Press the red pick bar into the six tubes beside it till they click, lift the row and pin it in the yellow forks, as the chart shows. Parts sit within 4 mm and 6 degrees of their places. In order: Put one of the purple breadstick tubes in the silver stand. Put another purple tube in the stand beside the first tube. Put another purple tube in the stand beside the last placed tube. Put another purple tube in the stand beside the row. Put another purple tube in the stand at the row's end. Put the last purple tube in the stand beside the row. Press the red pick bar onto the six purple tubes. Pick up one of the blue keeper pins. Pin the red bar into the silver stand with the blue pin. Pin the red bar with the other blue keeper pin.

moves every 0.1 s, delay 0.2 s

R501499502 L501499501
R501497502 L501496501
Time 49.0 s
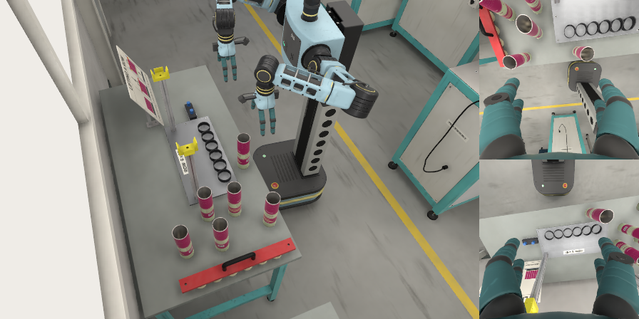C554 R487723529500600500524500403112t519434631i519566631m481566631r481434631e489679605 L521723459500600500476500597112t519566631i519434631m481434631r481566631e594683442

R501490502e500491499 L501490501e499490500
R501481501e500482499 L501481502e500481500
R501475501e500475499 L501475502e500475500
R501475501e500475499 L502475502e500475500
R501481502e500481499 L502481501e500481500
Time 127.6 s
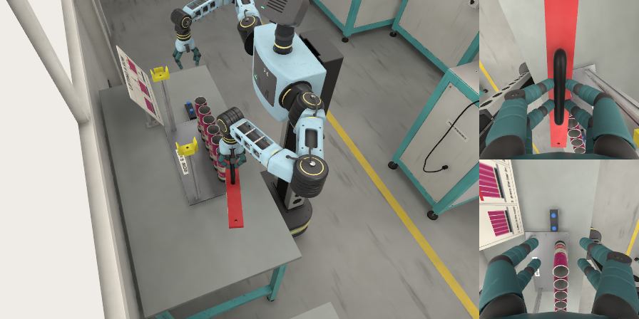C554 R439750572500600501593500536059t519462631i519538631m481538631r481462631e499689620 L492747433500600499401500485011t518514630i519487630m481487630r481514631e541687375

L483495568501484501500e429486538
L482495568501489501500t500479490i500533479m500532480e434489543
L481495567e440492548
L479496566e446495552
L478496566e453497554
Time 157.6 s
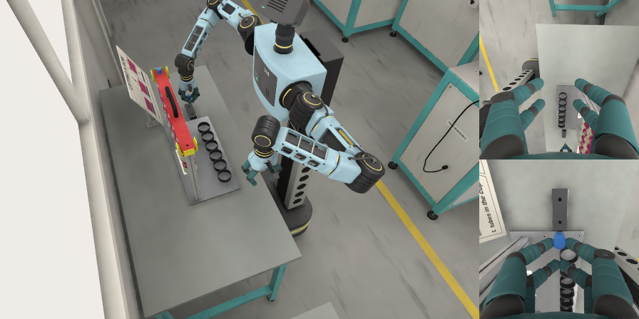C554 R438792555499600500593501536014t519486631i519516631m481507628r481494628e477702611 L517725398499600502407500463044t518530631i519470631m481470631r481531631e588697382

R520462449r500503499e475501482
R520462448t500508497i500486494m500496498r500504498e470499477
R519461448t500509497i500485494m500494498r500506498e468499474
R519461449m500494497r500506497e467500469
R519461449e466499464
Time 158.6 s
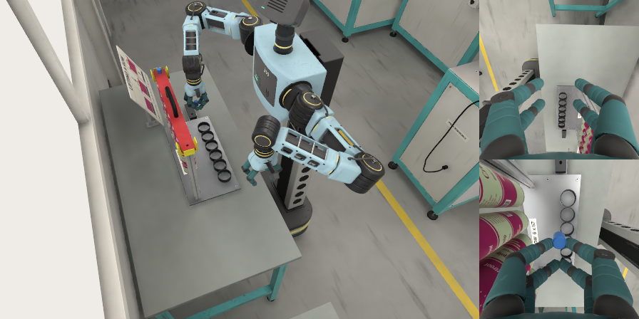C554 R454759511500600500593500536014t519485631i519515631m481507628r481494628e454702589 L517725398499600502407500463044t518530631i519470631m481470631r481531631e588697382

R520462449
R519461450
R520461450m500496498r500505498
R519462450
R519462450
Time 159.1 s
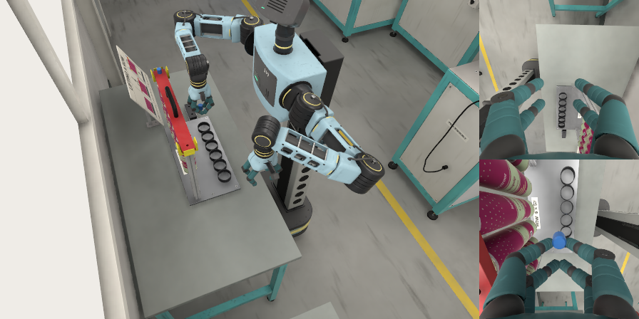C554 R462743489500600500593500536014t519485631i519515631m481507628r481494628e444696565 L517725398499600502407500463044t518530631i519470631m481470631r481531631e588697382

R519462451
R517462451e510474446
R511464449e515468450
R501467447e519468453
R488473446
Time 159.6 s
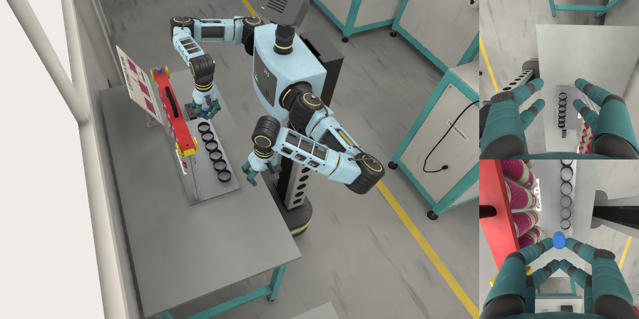C554 R470726467500600501593499536014t519485631i519515631m481507628r481494628e445687540 L518725398499600502407500463044t518530631i519470631m481470631r481531631e588697382

R476479447
R467484449
R464489452
R468497461
R475505471
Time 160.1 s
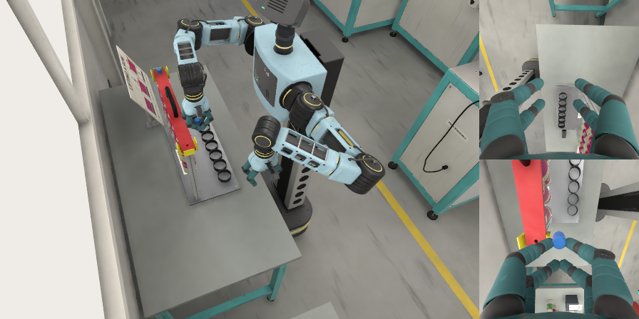C554 R463716443501600501593498537014t519485631i519515631m481507628r481494628e454678519 L518725398499600502407500463044t518530631i519470631m481470631r481531631e588697382

R484513484
R491517493
R496514500
hold
hold
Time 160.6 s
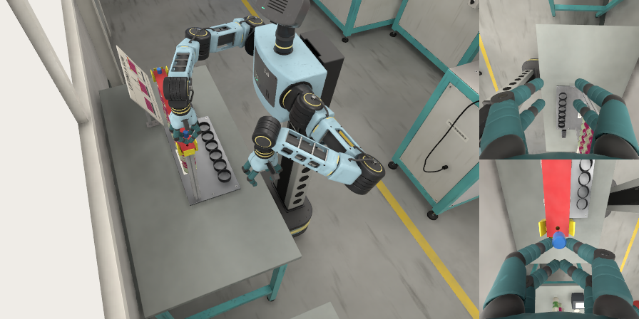C554 R455720433501600500593499537014t519485631i519515631m481507628r481494628e463679508 L518725398499600502407500463044t518530631i519470631m481470631r481531631e588697382

hold
hold
hold
hold
R500499503
R500499504
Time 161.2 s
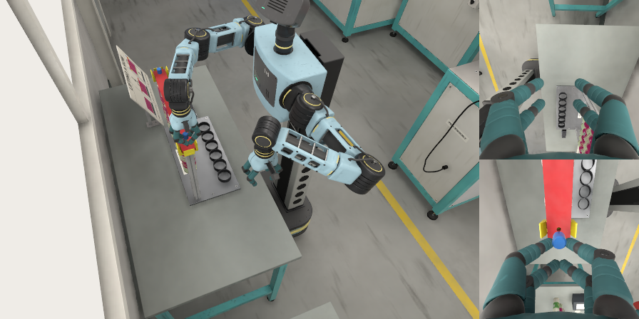C554 R455721433500600500593500536014t519485631i519515631m481507628r481494628e462680508 L518725398499600502407500463044t518530631i519470631m481470631r481531631e588697382

hold
hold
hold
R501500501
R501502501
R502504502
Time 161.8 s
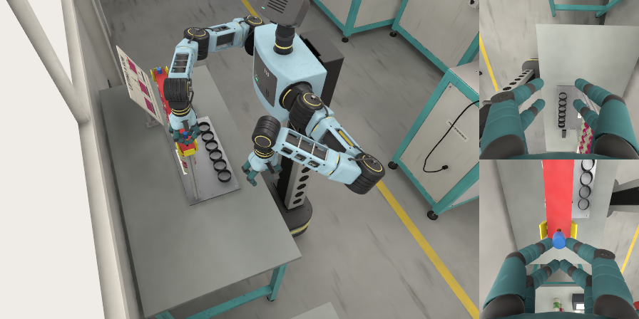C554 R454721433500600500593500536014t519485631i519515631m481507628r481494628e461680509 L518725398499600502407500463044t518530631i519470631m481470631r481531631e588697382

R502506502
R502507502
R501507502
R501507502
R501507502
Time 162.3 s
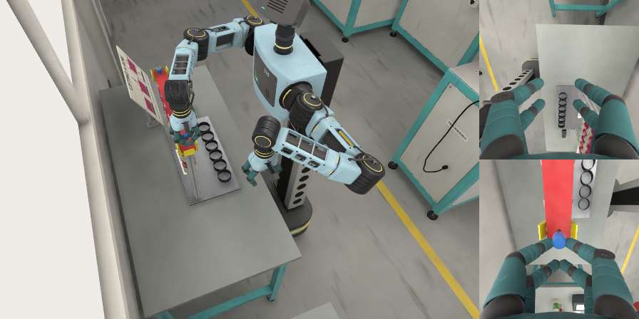C554 R455723433500600500593500537014t519485631i519515631m481507628r481494628e461681509 L518725398499600502407500463044t518530631i519470631m481470631r481531631e588697382

R501506502
R501506502
R501506502
R500507502
R500507502
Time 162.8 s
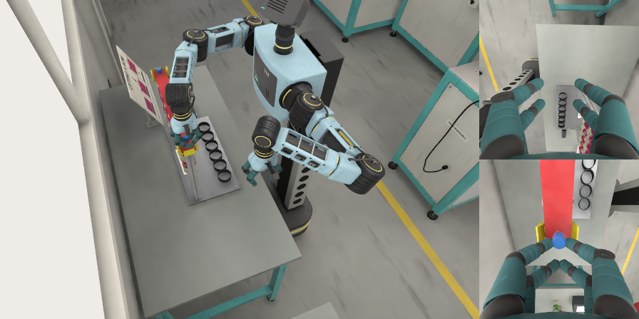C554 R455726433500600500593500536014t519485631i519515631m481507628r481494628e460682509 L518725398499600502407500463044t518530631i519470631m481470631r481531631e588697382

R500507502
R501506502
R501506502
R500506502
R500507502
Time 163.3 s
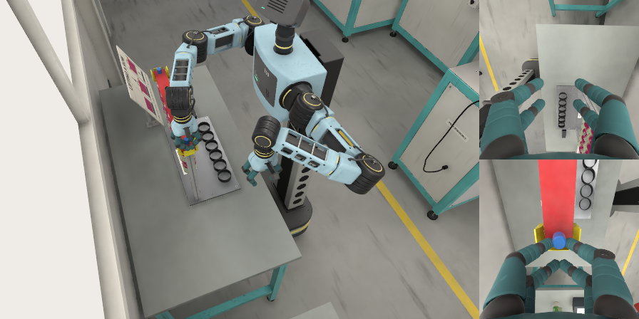C554 R455729433500600500593500536014t519485631i519515631m481507628r481494628e460684510 L518725398499600502407500463044t518530631i519470631m481470631r481531631e588697382

R500507501
R501505501
R501503502t500508498i500484493m500495498
hold
hold
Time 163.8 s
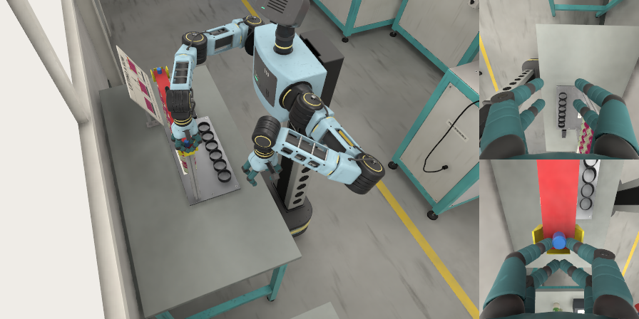C554 R455732433500600500593500536014t518485631i519515631m481507628r481494628e459685510 L518725398499600502407500463044t518530631i519470631m481470631r481531631e588697382

Rt500509497i500486494
hold
R501499502
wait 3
R501500502t500505498i500492497m500498499r500502499
Rt500501500i500499500m500499500r500501500
Rt500498500i500502500m500502500r500498500
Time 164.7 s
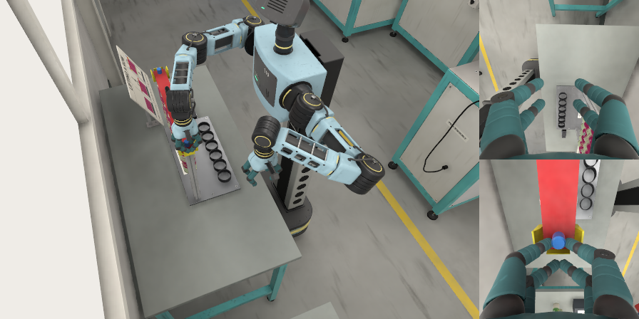C554 R455732433500600500593500537014t518485631i519515630m481507628r481494628e459685510 L517725398499600502407500463044t518530631i519470631m481470631r481531631e588697382

Rt500496500i500504500m500504500r500496500
Rt500494500i500506500m500508501r500491501
Rt500495500i500506500m500510502r500489502
Rt500498500i500503500m500509502r500490502
Rm500507502r500492502
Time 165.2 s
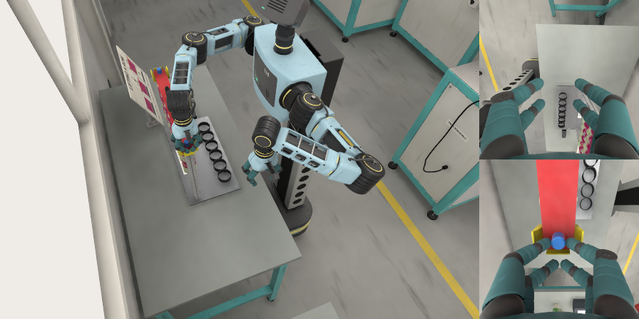C554 R455732433500600500593500537022t518480631i519518631m481511628r481490628e459685510 L518725398499600502407500463044t518530631i519470631m481470631r481531631e588697382

R501495502
R500486502m500503501
R501476504t500491499i500509500m500511500r500489500
R504468508t500484500i500517501m500518500r500482500
R509467518
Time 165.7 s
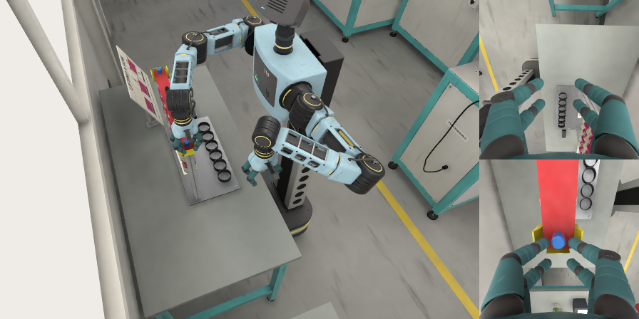C554 R455731433500600500593500536027t518478631i519521631m481520631r481480631e459684510 L518725398499600502407500463044t518530631i519470631m481470631r481531631e588697382

R517474531
R524483545
R528489554
R531492559
R532492560
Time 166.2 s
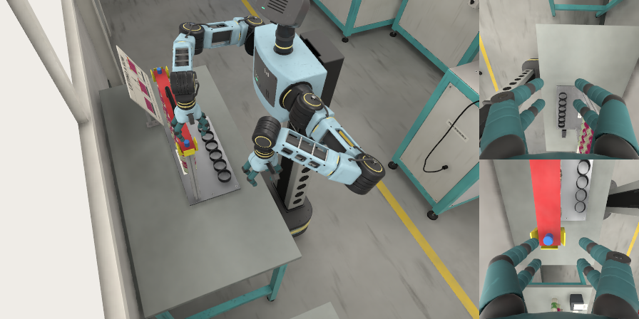C554 R459719441499600499593501536058t518463631i519537632m481537631r481463631e455679518 L518725398499600503407500463044t518530631i519470631m481470631r481531631e588697382

R532493559e489489544
R530493557e493487542
R527495551502500499500e496488537
R522496541
R515497529
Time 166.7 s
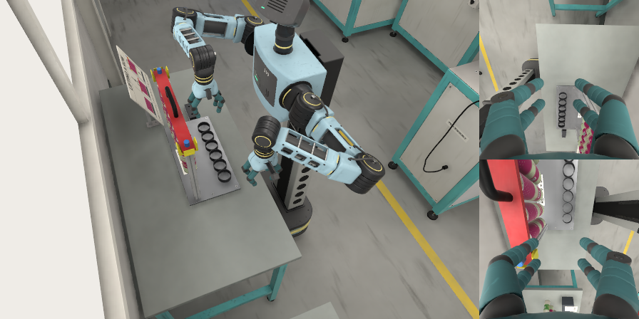C554 R472716466499600498593502536059t518462631i519538632m481538631r481462631e448675538 L518725398499600503407500463044t518530631i519470631m481470631r481531631e588697382

R508498516
R504500507
hold
hold
hold
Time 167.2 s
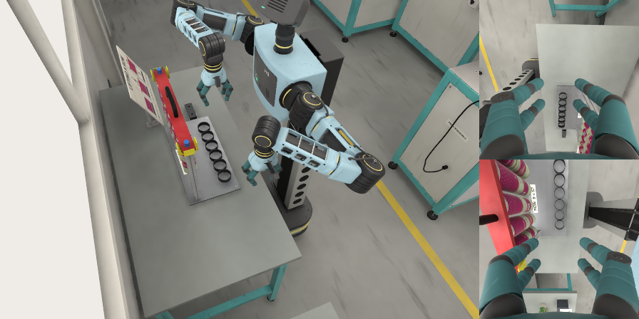C554 R477715477499600500593501536059t518462631i519538632m481538631r481462631e447674546 L518725398499600502407500463044t518530631i519470631m481470631r481531631e588697382

hold
hold
hold
hold
hold
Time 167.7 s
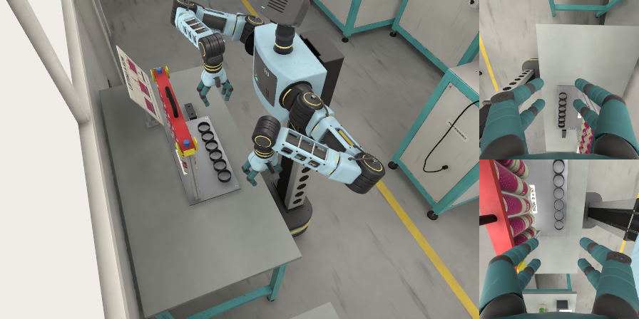C554 R478715477500600500593500536059t518462631i519538632m481538631r481462631e447674546 L518725398499600502407500463044t518530631i519470631m481470631r481531631e588697382

hold
hold
hold
hold
hold
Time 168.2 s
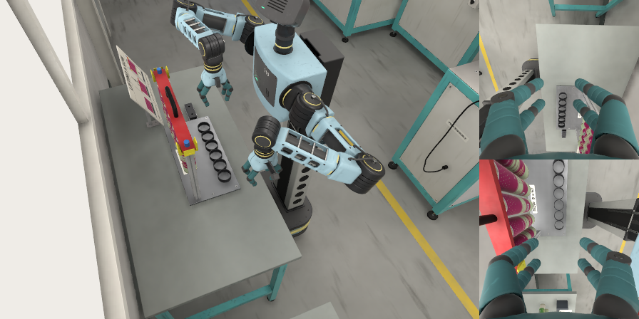C554 R478715477500600500593500536059t518462631i519538632m481538631r481462631e447674546 L518725398499600502407500463044t518530631i519470631m481470631r481531631e588697382

done
